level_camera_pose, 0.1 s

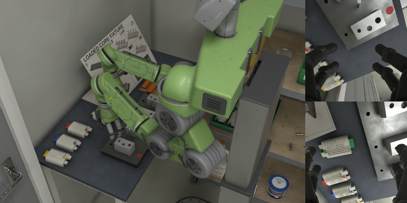R -190 1220 1246, 1 100 0, 72 0 -69, 126, tips 18 -74 147, 18 74 146, -18 74 146, -18 -74 146. L -196 1211 1064, 0 100 0, 55 0 -84, 61, tips 19 38 146, 18 -39 147, -18 -39 147, -18 38 146. Base. Camera 1355, -1 70 71, 100 2 0
R452805561501600500572500431126t500500500i500500500m500500500r500500500 L451803516500600500555500416061t500500500i500500500m500500500r500500500 B500500500

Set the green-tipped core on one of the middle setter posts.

R447805563500600500577500436126t500501500m500499500
